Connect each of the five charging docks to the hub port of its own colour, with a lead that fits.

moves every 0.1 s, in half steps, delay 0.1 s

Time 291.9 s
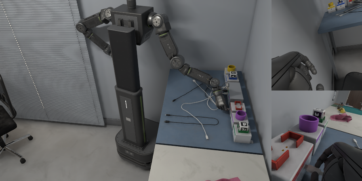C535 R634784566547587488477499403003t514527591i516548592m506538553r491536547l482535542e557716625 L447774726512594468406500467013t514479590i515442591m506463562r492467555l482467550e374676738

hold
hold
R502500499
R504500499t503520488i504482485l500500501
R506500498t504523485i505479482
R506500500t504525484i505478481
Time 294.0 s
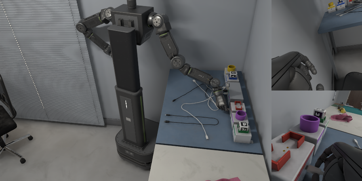C535 R634784565547588488477499403006t511525591i515551592m506538553r491536547l481535543e557716624 L447774726512594468406500467013t514479590i515442591m506463562r492467555l482467550e374676738

R480508509503496508500t501500500m500499504r500500502l500500502
R485506505t502501500i499501500m500500505r500498505l501498504
R491504503t502501500m500500505r500499503l500499502
Rt502501500m500500505r500498504l501499504
Rm500499504r500499504
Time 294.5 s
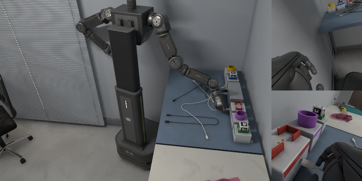C535 R630785567543590491480500402009t513524591i515554592m506537557r491535551l482534546e554717625 L447774726512594468406500467013t514479590i515442591m506463562r492467555l482467550e374676738

Rm500499503r500499503l501499503
Rt501500500r500500502
Rl500500501
hold
R500498500
R497496499500498500500
R497494499
R497492497
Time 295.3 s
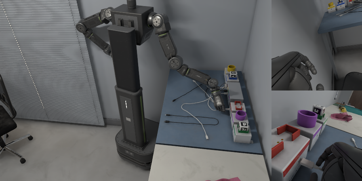C535 R630785567543590491480500402008t515525591i515554592m506536562r492534555l482533550e553717625 L447774726512594468406500467013t514479590i515442591m506463562r492467555l482467550e374676738

hold
hold
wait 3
R498498501
hold
R499498503
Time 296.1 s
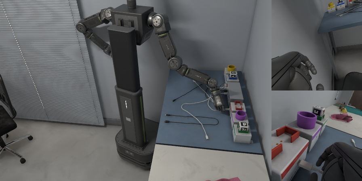C535 R630784566543590491481500402008t515525591i515554592m506536562r492534555l482533550e552717624 L447774726512594468406500467013t514479590i515442591m506463562r492467555l482467550e374676738

hold
hold
hold
hold
R500500500t500504500i501494500
hold
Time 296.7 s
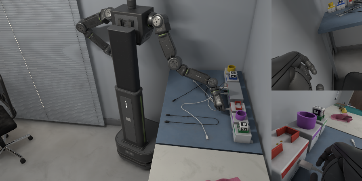C535 R630784567543590491480500402008t515525591i515554592m506536562r492534555l482533550e552717624 L447774726512594468406500467013t514479590i515442591m506463562r492467555l482467550e374676738

Rt500504500i501494500
Ri501494500
Ri501494500
Rt500503500i500495499
Rt500502499i500497498
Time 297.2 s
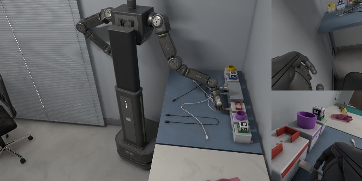C535 R630784567543590491480500402000t515529591i516544593m506536562r492534555l482533550e552717624 L447774726512594468406500467013t514479590i515442591m506463562r492467555l482467550e374676738

Rt501509495i502491494m500500499r500500498l500500498
Rt502514492i503486490m500500497
Rt502515491i503485489r500500498l501500498
Rt502515491m500500497r500500498l501501498
Rm500500497r500500498
Rr500500498l500500498
Ri503485489m500500497r500500498l500500498
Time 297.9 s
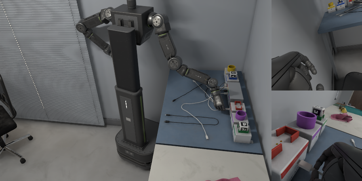C535 R630784566543590491480500402000t515530590i516543592m506536557r492534552l482534547e552717624 L447774726512594468406500467013t514479590i515442591m506463562r492467555l482467550e374676738

Rr500500498
hold
R503500501m500501498r500501498l500501498
R505500502
R508500504
R511498502
R513498502m500501499r500501499
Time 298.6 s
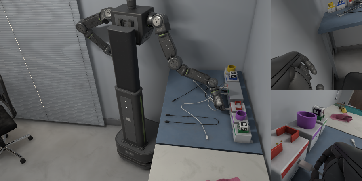C535 R630784567543590491480500402000t515530590i516543592m506537553r492535548l482535543e553717624 L447774726512594468406500467013t514479590i515442591m506463562r492467555l482467550e374676738

R515498501
R517498500
R519498500
R520500497
R522500496
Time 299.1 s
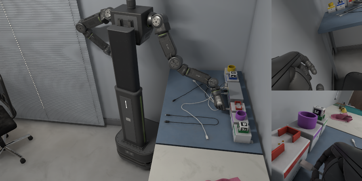C535 R631784567543590491480500402000t514531590i516543592m506538552r492536548l482535543e554717625 L447774726512594468406501467013t514479590i515442591m506463562r492467555l482467550e374676738

R523500498
R523498498
R523498500
R523498500500498500500
hold
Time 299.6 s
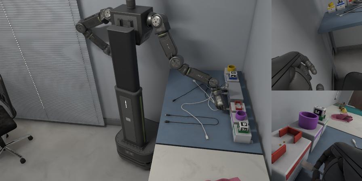C535 R631784566543590491480500402000t513531589i516544592m506538552r492536547l482535543e556716624 L447774726512594468406501467013t514479590i515442591m506463562r492467555l482467550e374676739

hold
hold
R511498500t503512494i503487491m500499501
R501498502t502505498i501496496m500499504r500499503l501499503
R498498501t502495501i499507499m499499507l500499503
R499500503t502492502i499511499m499500506r500499506l500499504
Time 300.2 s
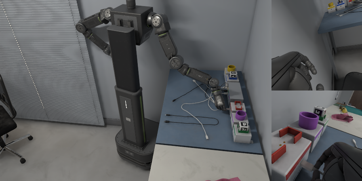C535 R631784567543590492480500402000t513531589i516545592m506537555r492535549l482534545e556716624 L447774726512594468406501467013t514479590i515442591m506463562r492467555l482467550e374676739

Rt501491502i498511500m500500505
Rt500495501i499509501m500499503r500499504
Ri500503501m500500503r500500502l500500501
Ri500499500l500500501
Rl500499502
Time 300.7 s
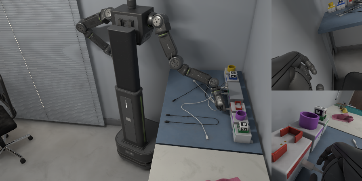C535 R631784567543590492481500402011t514523591i514557592m505536562r492534555l482533548e554717624 L447774726512594468406500467013t514479590i515442591m506463562r492467555l482467550e374676738

hold
R492488503t500497500i500503500
R482468509
R468450522500494500500e429520498
R457442539500482500500e401522497
R449448554500468500500
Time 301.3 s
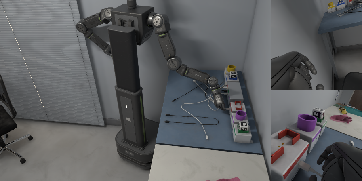C535 R629781568543590492481500402015t514520591i514559592m505537563r492534555l482532550e549718625 L448774726512594468406500467013t514479590i515442591m506463562r492467555l482467550e374676738

R449458565500458500500
R453470570500452500500
R456478573500448500500
R457484575500448500500
R460486578502446499500
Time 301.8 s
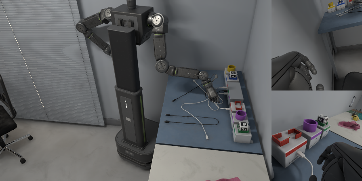C535 R620773580543590502507499400015t514520591i514559592m505537563r492534555l482532550e528721624 L447774726512594468406500467013t514479590i515442591m506463562r492467555l482467550e374676738

R463490579502448499500
R465492580502448499500e426462454
R467494580503448501500e437452442
R470496581503446501500e451442428
R470498583503446501500e463442433
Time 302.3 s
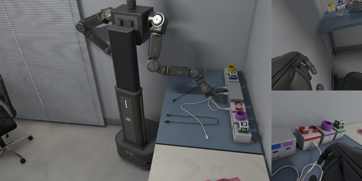C535 R612770597539590518544499410015t514520591i514559592m505537563r492534555l482532550e510714616 L447774726512594468406500467013t514479590i515442591m506463562r492467555l482467550e374676739

R473500586503446501500e474448439
R478502587502448499500e484456450
R482504587502448499500
R484506586502448499500
R487506588501448502500
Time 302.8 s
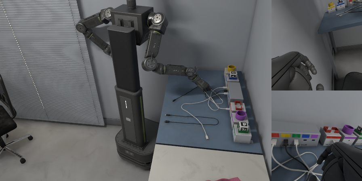C535 R607770613531590530570500428015t514520591i514559592m505537563r492534555l482532550e506707608 L447774726512594468406500467013t514479590i515442591m506463562r492467555l482467550e374676738

R489508587501448502500
R491508588501446502500
R491508588503446501500
R491508588503446501500
R491508588503448501500
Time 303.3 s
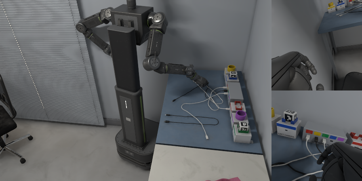C535 R604771630518590539590500457015t514520591i514559592m505537563r492534555l482532550e511701600 L447774726512594468406500467013t514479590i515442591m506463562r492467555l482467550e374676738

R491508588502448499500
R491510588500448500500
R491512588500448500500
R493518587501448502500
R492522586501448502500
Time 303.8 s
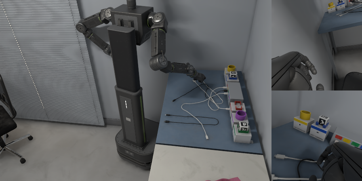C535 R602773647504590543600500491015t514520591i514559592m505537563r492534555l482532550e523698595 L447774726512594468406500467013t514479590i515442591m506463562r492467555l482467550e374676738

R492528579501452502500
R492530567500458500500
R493534551500468500500
R495536538500480500500
R496530525
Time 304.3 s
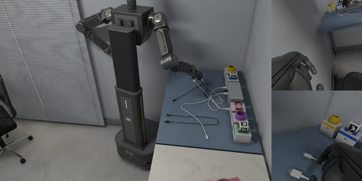C535 R600779662490590542598501522015t514520591i514559592m505537563r492534555l482532550e540697594 L447774726512594468406500467013t514479590i515442591m506463562r492467555l482467550e374676738

R497520514
hold
hold
R500500500
hold
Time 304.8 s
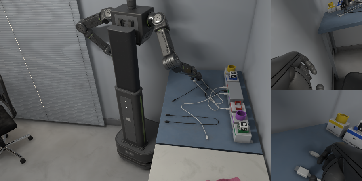C535 R599783665488590542597501526015t514520591i514559592m505537563r492534555l482532550e542699596 L447774726512594468406500467013t514479590i515442591m506463562r492467555l482467550e374676738

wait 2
R499510504
R500522511500498500500
R500538517500496500500
R499548522
R499546520500496500500
R497538516
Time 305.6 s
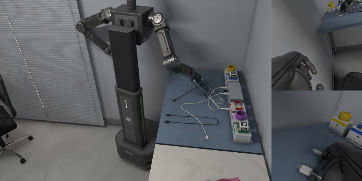C535 R599789668488590542596501527015t514520591i514559592m505537563r492534555l482532550e544703601 L447774726512594468406500467013t514479590i515442591m506463562r492467555l482467550e374676738

R498526511
R496516508
R499508504
hold
hold
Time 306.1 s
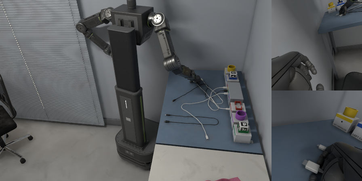C535 R598793670487590542596501528015t514520591i514559592m505537563r492534555l482532550e544706603 L447774726512594468406500467013t514479590i515442591m506463562r492467555l482467550e374676738

hold
hold
R500502500t500500499
Rt499500499
R500504500
hold
Ri499500500
Rt500500501
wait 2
Rt501504501i501496501
hold
Rt500504500i500495500
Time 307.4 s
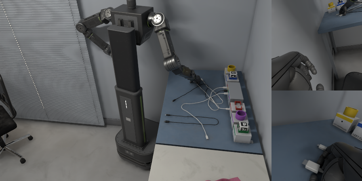C535 R598793670487590542596501528013t515522591i515557591m505537563r492534555l482532550e544706603 L447774726512594468406500467013t514479590i515442591m506463562r492467555l482467550e374676738

Ri500495500
Rt499502500i500495500
Rt500502500i501495500
R500502500t500503500i501495500
Rt499500499i500499499
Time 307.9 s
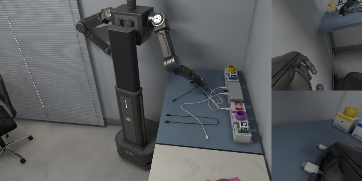C535 R599793670487590542596501528007t515525591i515551592m505537563r492534555l482532550e544706603 L447774726512594468406500467013t514479590i515442591m506463562r492467555l482467550e374676738

Rt500503498i501497498m500500498r500500499l501501499
Rt500507497i501494496m500500497r500500497l501501498
hold
Rt500505499i500494498m500500497l500500498
Rt500504499i500495499r500500498l500500498
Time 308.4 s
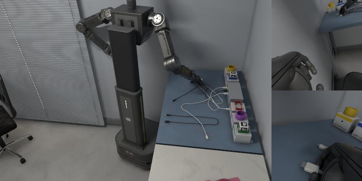C535 R598793670487590541596501528005t515526590i515550591m505537560r492534553l482533548e544706603 L447774726512594468406500467013t514479590i515442591m506463562r492467555l482467550e374676738

Rt500503499i500496499m500500497r500500498
Rt500504499i501495498r500500498l500500498
Rt500505498m500500497r500500498
R500496500t501507497i502493496r500500498l500501498
R500476500t501512495i502489494m500500498
